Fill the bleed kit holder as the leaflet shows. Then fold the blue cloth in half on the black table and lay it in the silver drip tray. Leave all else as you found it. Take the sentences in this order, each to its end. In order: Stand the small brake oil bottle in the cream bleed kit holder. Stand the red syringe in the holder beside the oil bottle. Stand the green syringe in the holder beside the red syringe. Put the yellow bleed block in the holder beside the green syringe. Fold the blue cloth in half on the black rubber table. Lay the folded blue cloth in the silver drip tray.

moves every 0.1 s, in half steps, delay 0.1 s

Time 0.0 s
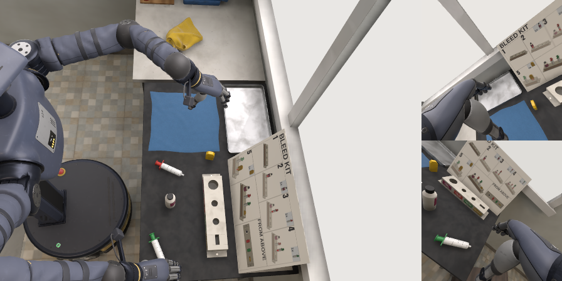C563 R493759267500600500599500517096t515488623i521606624m504606625r487607622l472604602e416653256 L528727392500600500401500483096t515512623i521394624m504394625r487393622l472396602e459711448

hold
R501494511500496500500
R501488526500488500500
R502480541500480500500
R503474554500474500500
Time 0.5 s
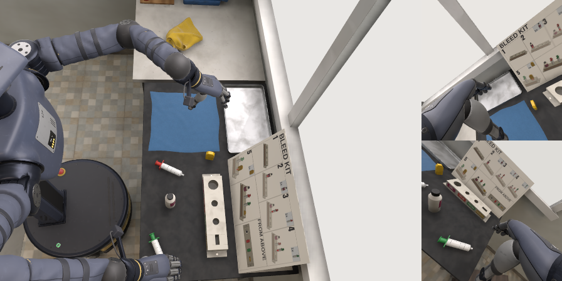C563 R494757272500600500597500525096t515488623i521606624m504606625r487607622l472604602e416652256 L528727392500600500401500483096t515512623i521394624m504394625r487393622l472396602e459711448

R504468564500470500500
R503466572500468500500
R504468569500468500500
R504470564500470500500
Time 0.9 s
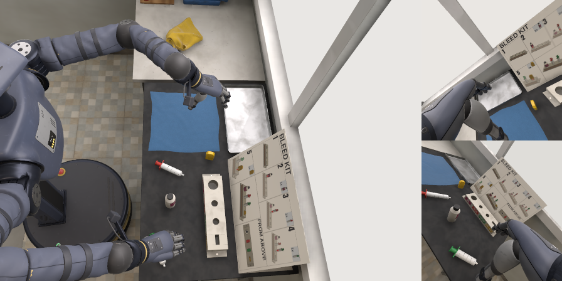C563 R495751285500600499589500545096t515488623i521606624m504606625r487607622l472604602e415652257 L528727392500600500401500483096t515512623i521394624m504394625r487393622l472396602e459711448

R503472558502472499500
R503476549503476501500
R503482539501482502500
R500486529500488500500e506506493
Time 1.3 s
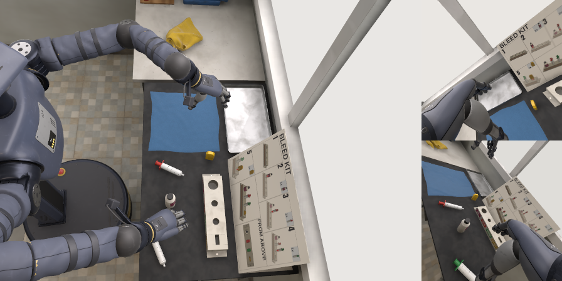C563 R496745297500600500579501562096t515488623i521606624m504606625r487607622l472604602e417652257 L528727392500600500401500483096t515512623i521394624m504394625r487393622l472396602e459711448

R500492518502492499500e502508490
R500496509502496499500e502504495
hold
hold
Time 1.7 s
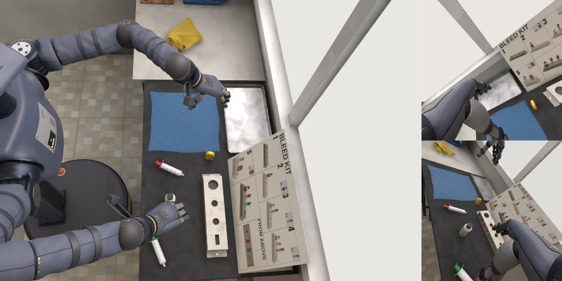C563 R496743301500600500575500566096t515488623i521606624m504606625r487607622l472604602e418653256 L528727392500600500401500483096t515512623i521394624m504394625r487393622l472396602e459711448

R500500500
B500500495
B500500481
B500500463
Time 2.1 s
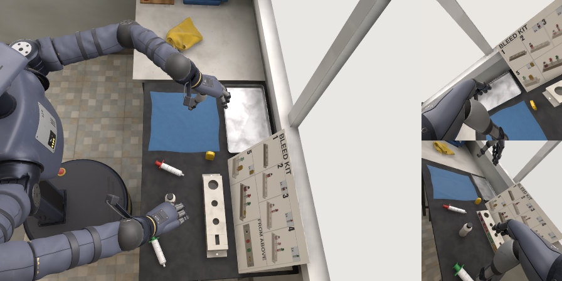C563 R495743300500600500576500565096t515488623i521606624m504606625r487607622l472604602e417653256 L528727391500600500401500484096t515512623i521394624m504394625r487393622l472396602e459711448

L499498494 B500500448
R499500494 B500500440
R497500495 B500500438
L500500500 B500500442
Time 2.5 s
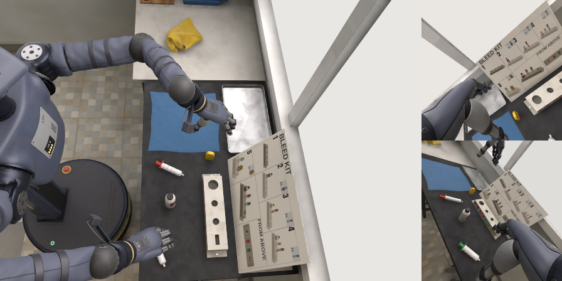C563 R484744280500600500586500551096t515488623i521606624m504606625r487607622l472604602e402653251 L531727365500600500400500501096t515512623i521394624m504394625r487393622l472396602e471711434

B500500452
L499500503 B500500468
R502500504 L500500504 B500500486
R503500505 L501500506
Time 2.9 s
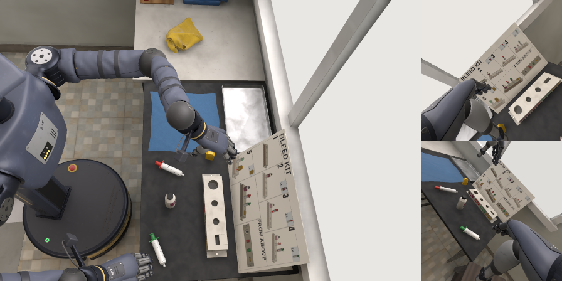C563 R473744267500600500592500540096t515488623i521606624m504606625r487607622l472604602e386653248 L530727344500600500401500513096t515512623i521394624m504394625r487393622l472396602e481711419

R503498505
hold
hold
hold
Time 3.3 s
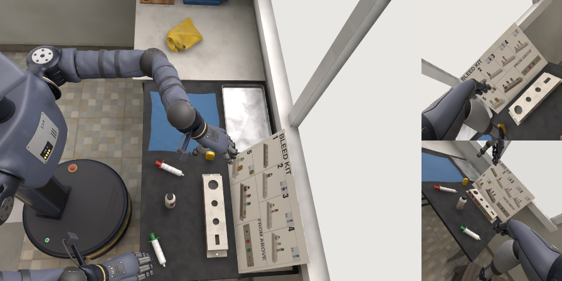C563 R473743267500600500592500540096t515488623i521606624m504606625r487607622l472604602e386653248 L531727346500600500401500513096t515512623i521394624m504394625r487393622l472396602e481711419

L490504520500504500500
L478510546500510500500
L467514566500514500500
L460516579500516500500
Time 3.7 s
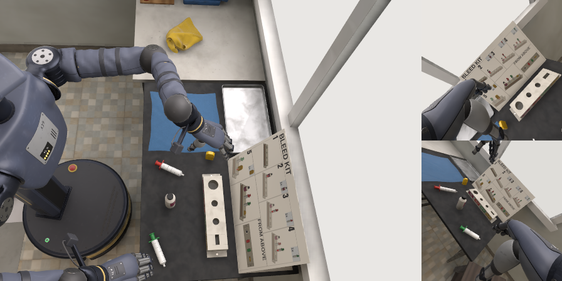C563 R473743267500600500592500540096t515488623i521606624m504606625r487607622l472604602e386653248 L527728352500600500402500518096t515512623i521394624m504394625r487393622l472396602e481713425

L457518587500518500500
L454520590501520502500
L453520593501520502500
L453520593501520502500e442518601
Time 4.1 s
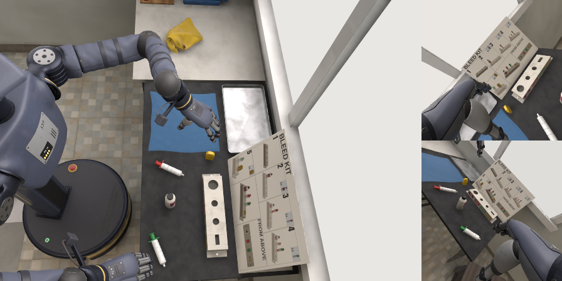C563 R473743267500600500592500540096t515488623i521606624m504606625r487607622l472604602e386653248 L518733371501600500405501532096t515512623i521394624m504394625r487393622l472396602e475719446

L451520594499520503500e433512596
L451520594499520503500e420512598
L453520593501518502500
L455518592501518502500
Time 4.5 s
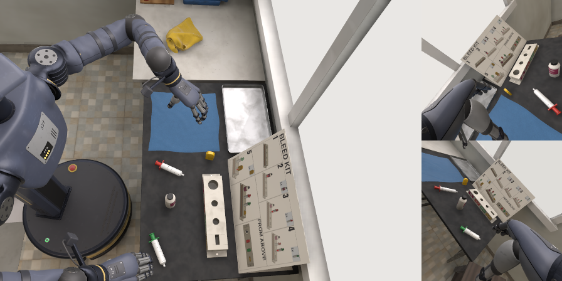C563 R473743267500600500592500540096t515488623i521606624m504606625r487607622l472604602e386653248 L508737392500600500411500546096t515512623i521394624m504394625r487393622l472396602e460723468

L456518589500520500500
L458518584500518500500
L464516573501514502500
L470512558501512502500
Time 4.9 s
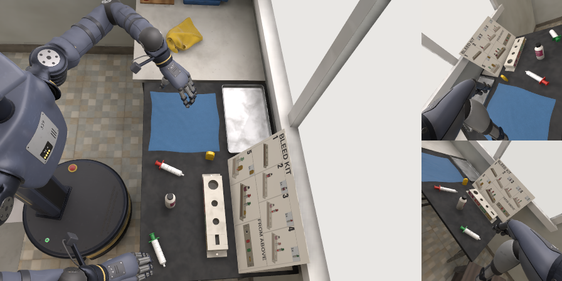C563 R473743267500600500592500540096t515488623i521606624m504606625r487607622l472604602e386653248 L498741411501600500418500557096t515512623i521394624m504394625r487393622l472396602e438723485

L479510543500510500500
L484506532498506501500
L492504520499504503500
L495502509
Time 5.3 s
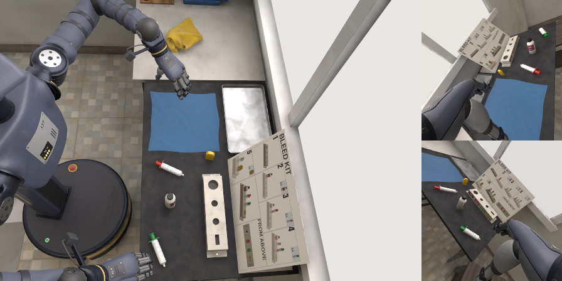C563 R473743267500600500592500540096t515488623i521606624m504606625r487607622l472604602e386653248 L494743420500600500422500563096t515512623i521394624m504394625r487393622l472396602e423719491

hold
L500500500
hold
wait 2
R502498499502500499500
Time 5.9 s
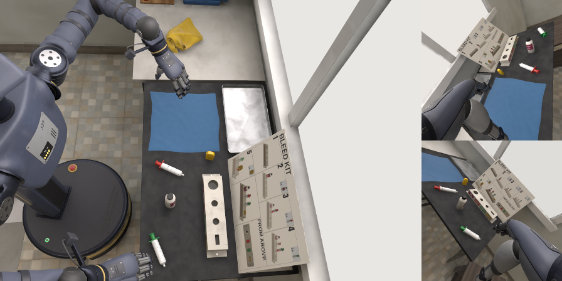C563 R473743267500600500592500540096t515488623i521606624m504606625r487607622l472604602e386653248 L494743421500600500422500563096t515512623i521394624m504394625r487393622l472396602e422718491

R504494498505500496500
R504492498507502492500
R505490497508502489500
R510486498512502488500e481522478
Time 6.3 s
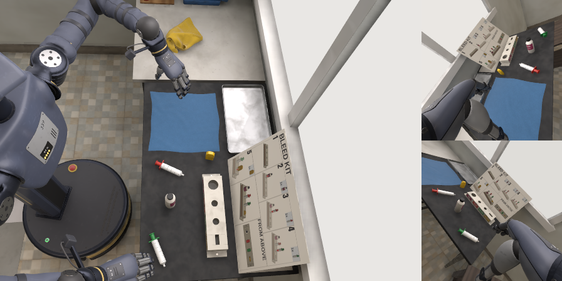C563 R474742267504600504592495539096t515488623i521606624m504606625r487607622l472604602e384655246 L494743421500600500422500563096t515512623i521394624m504394625r487393622l472396602e422718491

R513482498515502484500e476528474
R514480498517504481500e472536465
R514478498519504480500e470546461
R516476497521504479500e470556459
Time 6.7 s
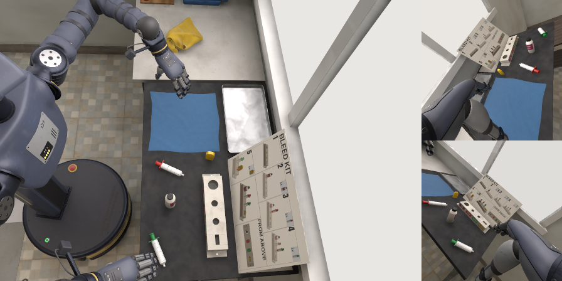C563 R478737267519597517590476535096t515488623i521606624m504606625r487607622l472604602e377664238 L494743421500600500422500563096t515512623i521394624m504394625r487393622l472396602e422718491

R519474498524504475500e471564456 L500500500
R522472500526504475500e474572455
R521474503527504474500e479580457
R525472506529504473500e487588459
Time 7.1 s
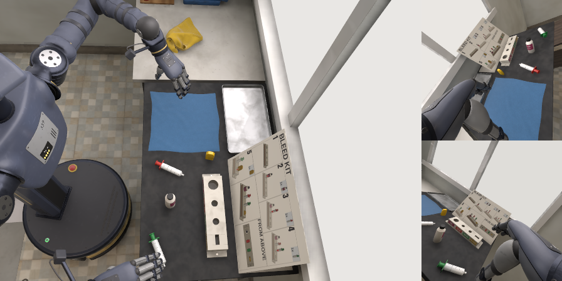C563 R483731268538586534584453525096t515488623i521606624m504606625r487607622l472604602e371679228 L494743421500600500422500563096t515512623i521394624m504394625r487393622l472396602e422718491

R527470510529502473500e497596461
R529470515529502473500e503598465
R531470523529500473500
R532470531530498475500
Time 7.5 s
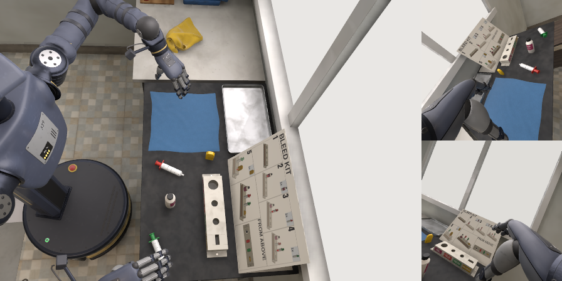C563 R489724271553570549574434513096t515488623i521606624m504606625r487607622l472604602e371695222 L494743421500600500422500563096t515512623i521394624m504394625r487393622l472396602e422718491

R534466539529498477500
R537464549528496480500
R535464561528492480500
R534460572527490483500
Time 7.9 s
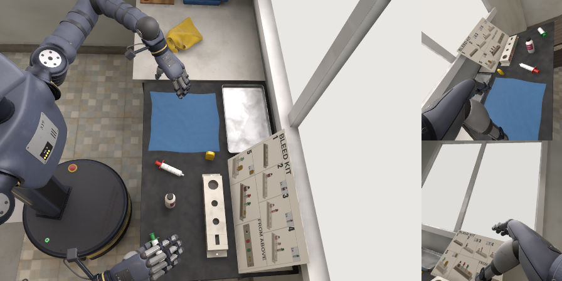C563 R497716281561547563562421499096t515488623i521606624m504606625r487607622l472604602e380718218 L494743421500600500422500563096t515512623i521394624m504394625r487393622l472396602e422718491

R535460579524490486500
R538466584519490493500e597566527
R548488588514496507500e603554535
R561514600504500522500e616544545
